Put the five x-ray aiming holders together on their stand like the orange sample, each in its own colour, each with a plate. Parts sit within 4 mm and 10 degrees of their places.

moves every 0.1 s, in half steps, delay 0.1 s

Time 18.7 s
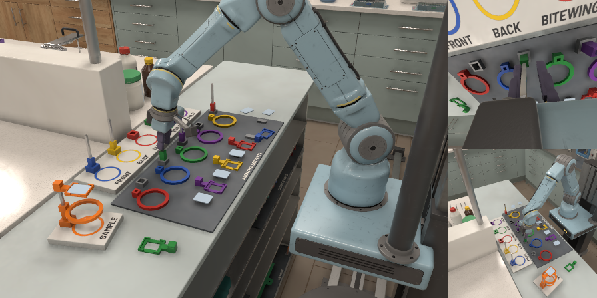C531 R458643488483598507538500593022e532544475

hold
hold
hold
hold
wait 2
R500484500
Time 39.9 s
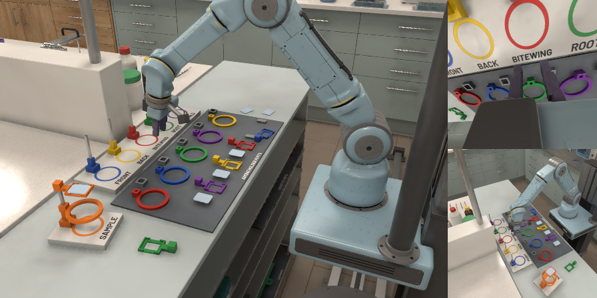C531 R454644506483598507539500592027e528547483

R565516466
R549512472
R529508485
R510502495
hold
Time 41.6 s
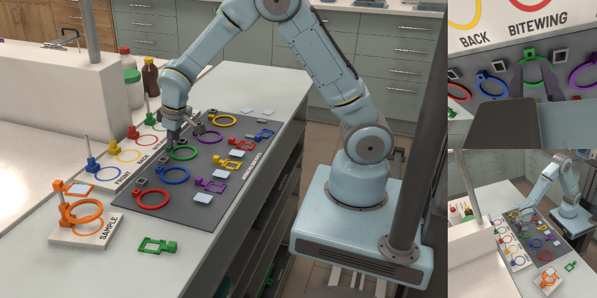C531 R462648499483598507537500593027e532544481

hold
hold
hold
R491510503
R483518508
R485522509
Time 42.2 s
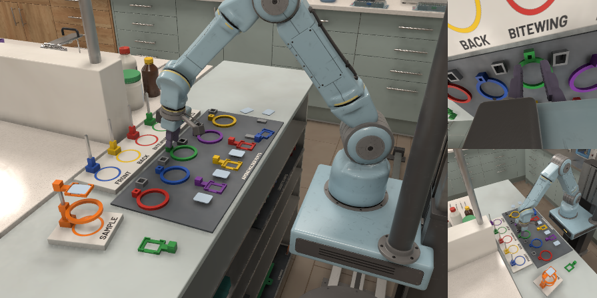C531 R461649500483598507537500593027e531545481

R493518507
R498514506
R501508506
hold
hold
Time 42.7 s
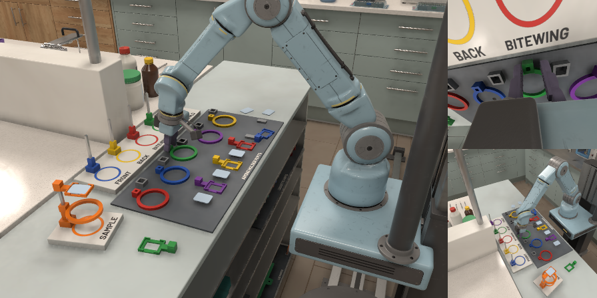C531 R460653502483598507537500593027e527548483

R500500500500500500473
hold
hold
hold
hold
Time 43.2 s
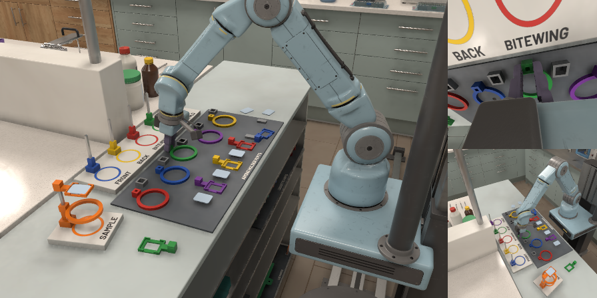C531 R460653502483598507537500593016e527548483

hold
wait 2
R500482500
R499462502e516486489
R495438508
R487422520
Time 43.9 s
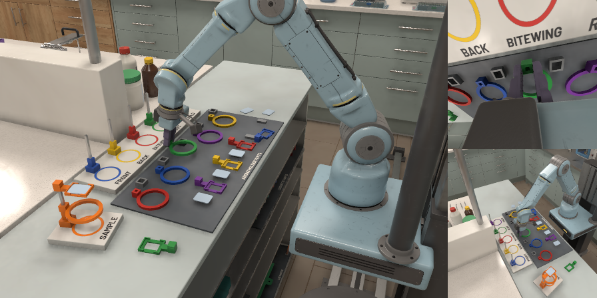C531 R460647502483598507537500593016e529546482

R476420549
R464430570498502499500
R457446584
R453454591
R452460593499502502500
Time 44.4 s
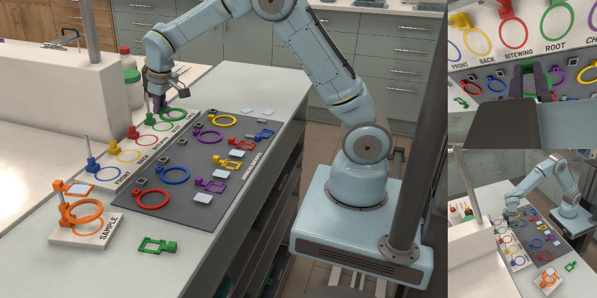C531 R451628519484598507538500592016e531545487

R453462591
R461468579
R468476560
R482486536
R492494512
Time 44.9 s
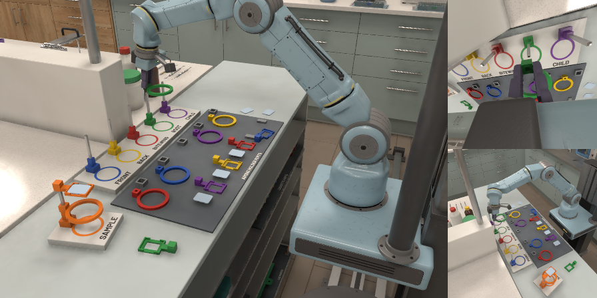C531 R441620539483598506539501592016e522556499

R499498502
hold
hold
hold
hold
R499508497
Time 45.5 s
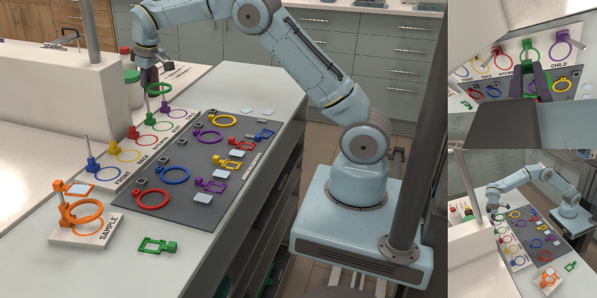C531 R440619540483598506539501592016e521557500

R499518497501500498500
R499522497
R500524500
R502532501
R502542501
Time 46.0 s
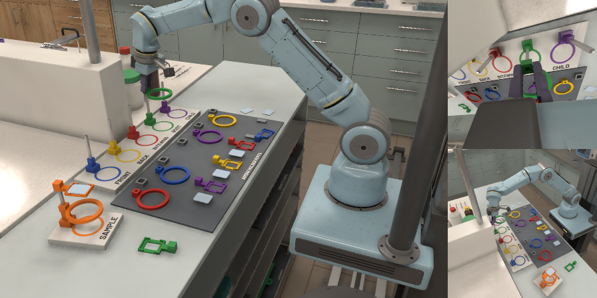C531 R440625540484598507539500592016e520557500

R500548500
R500552500501500503500
R500550500
R502540501501500503500
R500526500
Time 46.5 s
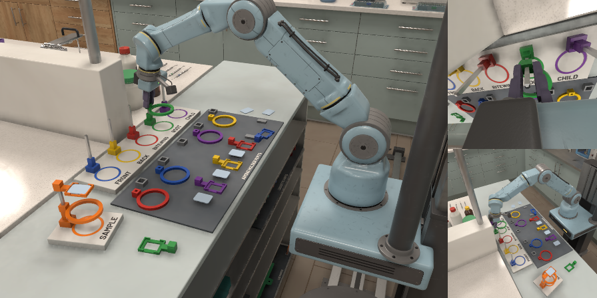C531 R440638540482598507539500592016e518560501

R500514500
R500508500
hold
hold
R500500500500500500511
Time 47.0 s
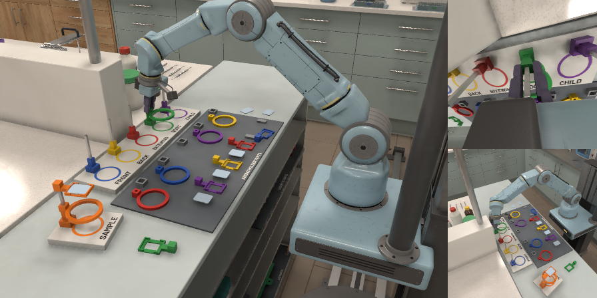C531 R440641540482598507539500592016e518561502

hold
hold
hold
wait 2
R507492493
R516486486
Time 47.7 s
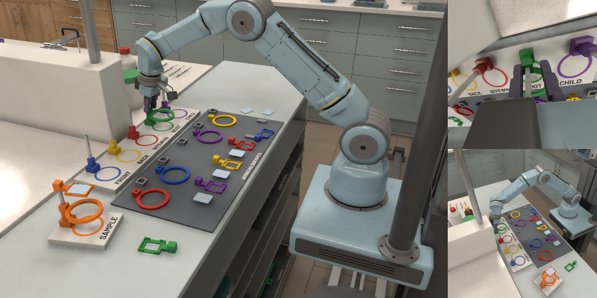C531 R440641540482598507539500592027e518561502

R526484481
R536490481
R557500475
R574510469
R583516468501500498500
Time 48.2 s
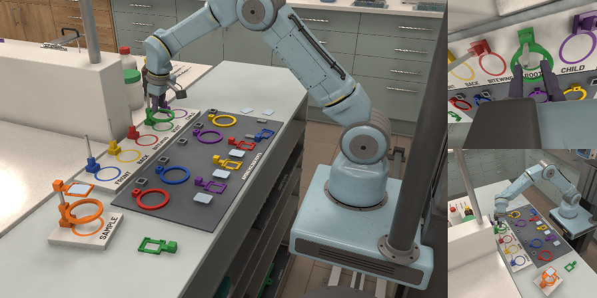C531 R450639535482598507539501592027e525553498

R589518465
R589520465
R584522466
R570526473499500497500
R552524479
